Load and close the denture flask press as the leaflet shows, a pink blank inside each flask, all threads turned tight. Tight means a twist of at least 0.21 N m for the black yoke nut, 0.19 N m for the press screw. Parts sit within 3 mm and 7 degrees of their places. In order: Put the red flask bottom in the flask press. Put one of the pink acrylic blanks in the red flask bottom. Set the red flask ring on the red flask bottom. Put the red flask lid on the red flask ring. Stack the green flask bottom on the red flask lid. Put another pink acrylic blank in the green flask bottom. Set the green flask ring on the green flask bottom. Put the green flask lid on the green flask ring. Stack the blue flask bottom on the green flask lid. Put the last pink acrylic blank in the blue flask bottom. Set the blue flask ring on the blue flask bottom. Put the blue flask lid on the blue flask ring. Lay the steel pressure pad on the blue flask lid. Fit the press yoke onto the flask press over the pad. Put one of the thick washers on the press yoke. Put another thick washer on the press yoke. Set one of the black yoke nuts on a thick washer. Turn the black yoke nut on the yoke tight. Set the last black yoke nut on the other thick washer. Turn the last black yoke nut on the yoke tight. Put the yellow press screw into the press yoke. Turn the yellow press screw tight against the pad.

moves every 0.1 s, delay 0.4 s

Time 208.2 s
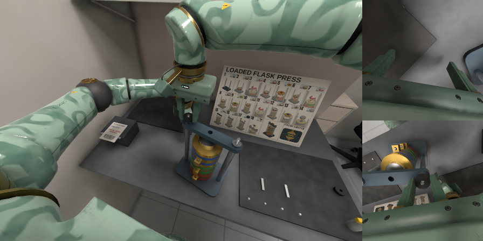C544 R500568322501600500420501560031e560509280 L500621362499600500519500402110e435556332

R500499499502556500500
R500499499502556500500
R500499499501556500500
R500499499501556500500
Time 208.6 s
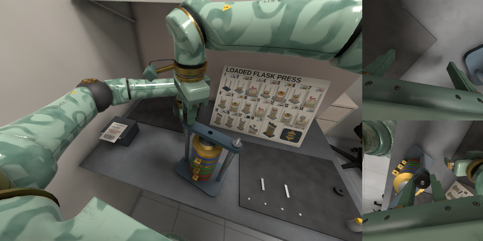C544 R500568322500600499490501600031e560509280 L500622362499600500518500402110e435556332

R500499499501556500500
R500499499501555500500
R500499499501556500500
R500499499501556500500
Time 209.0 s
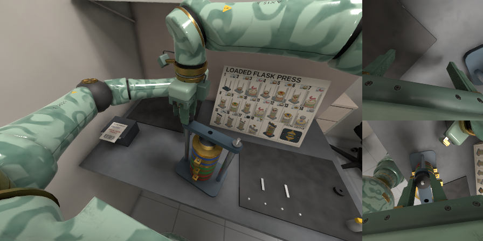C544 R500568322500600500566500575031e561510281 L500622362499600500518500402110e435556332

R500499499501556500500
R500499499501556500500e501505502
R500499499501555500500
R500499499501555500500
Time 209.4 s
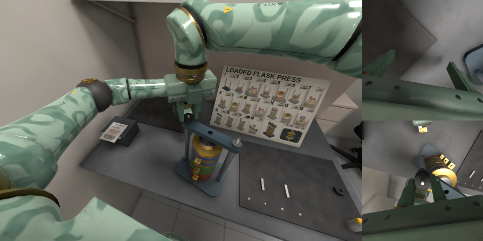C544 R500568322500600500600500503031e561511281 L500622362499600500519500402110e435556332

R500499499501556500500
R499499499501556501500
R499499499501556501500
R499499499501556501500
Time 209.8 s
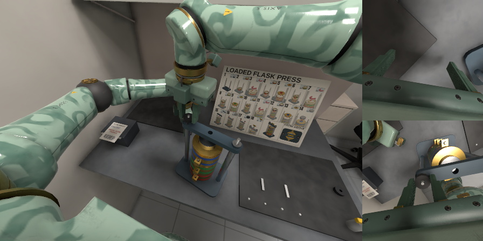C544 R501568322500600500570500429031e561513282 L500622362499600500519500402110e435556332

R499499499501556500500e501507502
R499499499502556500500
R499499499502556500500
R499499499501552500500
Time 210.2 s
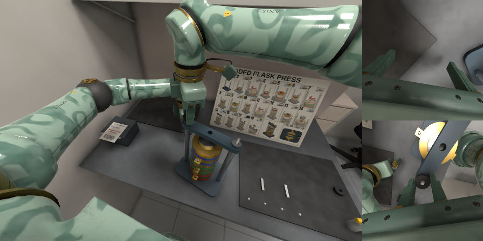C544 R500568322500600500495500400031e562515282 L500622362499600500519500402110e435556332

R499499499501533500500
hold
hold
R499499499500500500500
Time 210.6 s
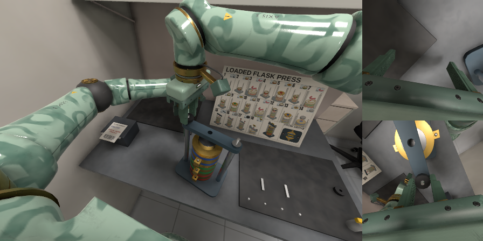C544 R500568322500600500425500434031e562517283 L500622362499600500518500402110e435556332

R499499499500500500510
R499499499500500500509
hold
hold
R501500500500496500500
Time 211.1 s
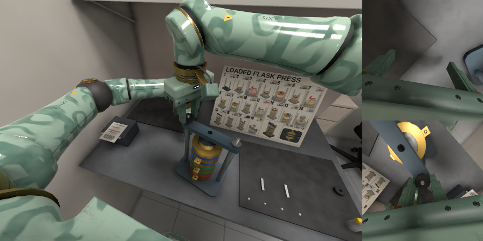C544 R500568322500600500418500443031e562518283 L500622362499600500519500402110e435556332

R501499500500477500500
R500499500500456500500
R500499499500445500500
R500500499499443499500
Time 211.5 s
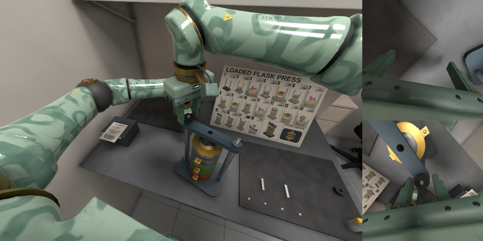C544 R500568322500600500418500442040e562518283 L500622362499600500519500402110e435556332

R500500499499443499500
R500499500499443499500
R500499500499443500500
R500500499499443500500
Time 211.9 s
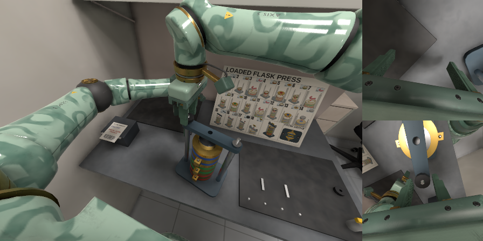C544 R501568322500600500469500405040e562515282 L500622362499600500519500402110e435556332

R500500499500443500500
R500499499500443500500e501498499
R500499500499444500500
R500499500499444500500
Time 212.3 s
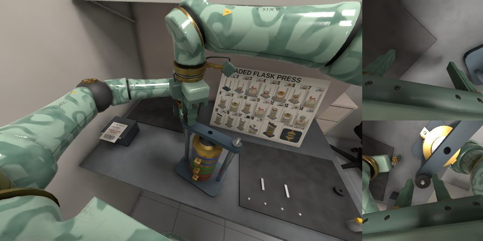C544 R500568322500600500550500413040e561513282 L500622362499600500519500402110e435556332

R500499499500443500500
R500500499500443499500
R500500499499443499500
R500499500499443500500
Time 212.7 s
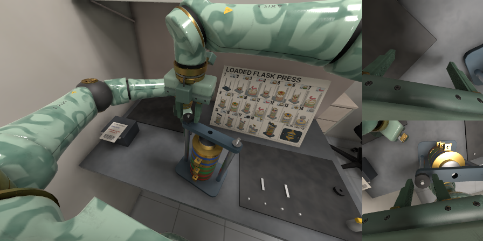C544 R500568322500600500598500478040e561511281 L500621362499600500518500402110e435556332

R500499500499443500500
R500500499500443500500
R500500499500443500500
R500499500499447500500
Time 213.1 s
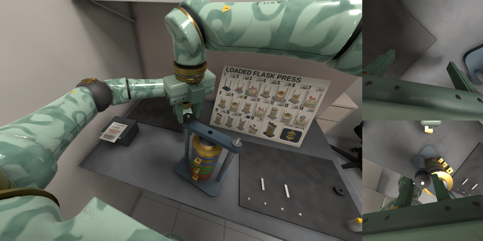C544 R500568322500600500581500558040e560510281 L500621362499600500519500402110e435556332

R500499500499467500500
R500499499500487500500
hold
R500500499500500500481
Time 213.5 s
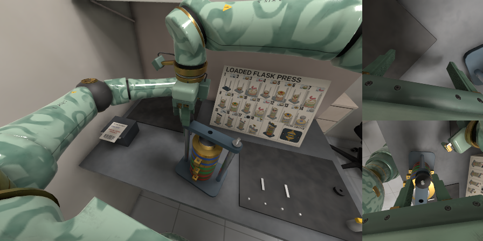C544 R500568322500600501511499599040e560508280 L500621362499600500519500402110e435556332

hold
hold
hold
R500500499500504500500
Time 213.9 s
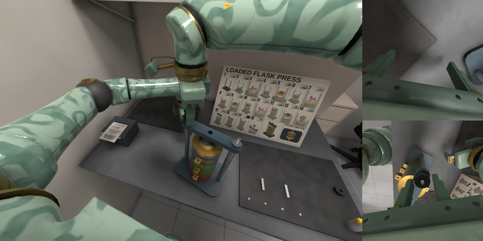C544 R500568322500600500491500600040e560508280 L500621362499600500518500402110e435556332

R500500499500522500500
R499500499500541500500
R499500499501551500500e501505502
R499500499501552500500
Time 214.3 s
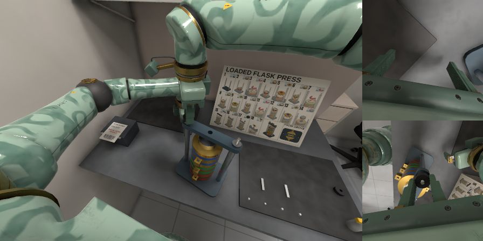C544 R500568322500600500493500600029e560508280 L500621362499600500519500402110e435556332

R500500500501553500500
R500500500501553500500
R500500500502553500500
R500500500502553500500
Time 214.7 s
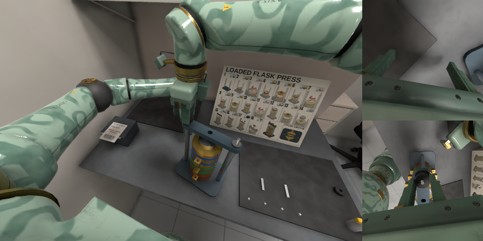C544 R500568322500600500557500582029e560510281 L500622362499600500519500402110e435556332

R500500500501553500500
R500500500501552500500
R500500500501552500500
R500500500502553500500
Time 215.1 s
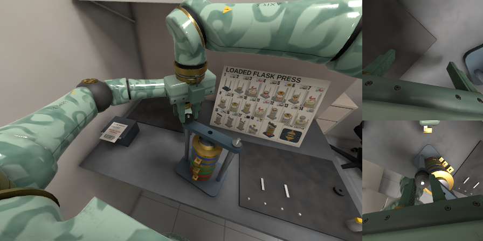C544 R500568322500600500598500519029e561511281 L500622362499600500518500402110e435556332

R500499500502553500500
R500499500501554500500
R500499499501554501500e503507502
R499500499501554501500
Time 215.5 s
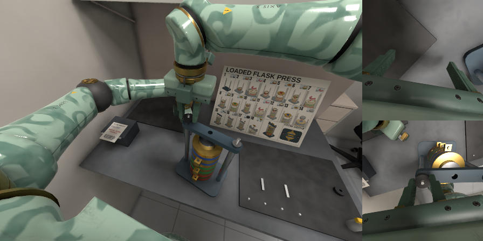C544 R500568322500600500584500445029e561512281 L500622362499600500518500402110e435556332

R499500499500554500500
R500500499500554500500
R500500499501553500500
R500500499501550500500
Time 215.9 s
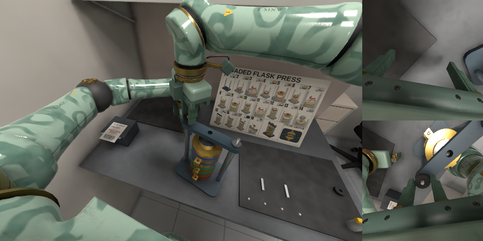C544 R500568322500600501521501402031e562514282 L500622362499600500519500402110e435556332

R500499499501532501500
R500499499501513501500
R500499499500503500500
hold
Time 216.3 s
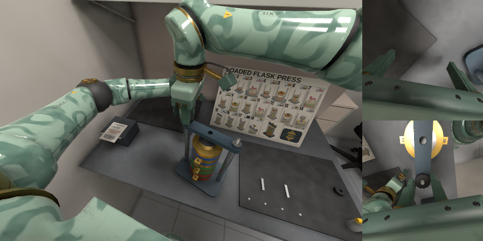C544 R500568322501600500449500414031e562516283 L500622362499600500519500402110e435556332

hold
hold
hold
hold
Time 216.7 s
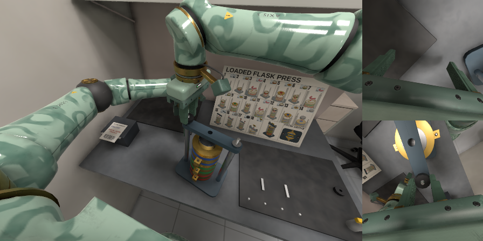C544 R500568322500600500439500421030e562516283 L500622362499600500519500402110e435556332

hold
hold
R500499499500500500510
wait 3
R500500499500492500500
R500500499500478500500
R500499499500468500500
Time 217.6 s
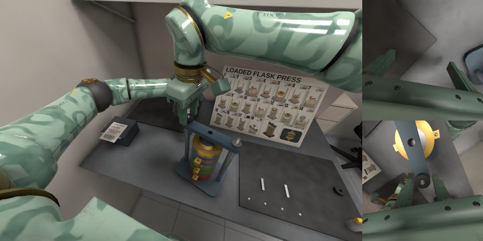C544 R500568322500600500439500421040e562516283 L500622362499600500519500402110e435556332

R500499499500465500500
R500499499499472500500
R500499500500486500500
hold
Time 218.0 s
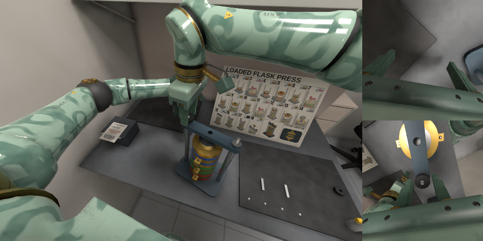C544 R500568322500600500462500407040e562515282 L500622362499600500519500402110e435556332

hold
R500500499500500500481
hold
hold
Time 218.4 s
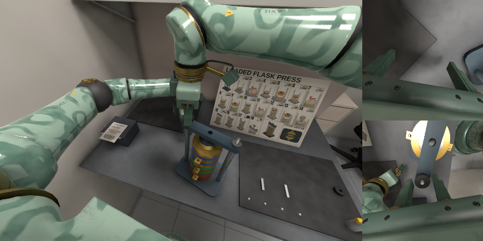C544 R500568322500600500487500401040e562515282 L500622362499600500518500402110e435556332

hold
R499500499500512500500
R499500499500533500500
R500500499500549500500
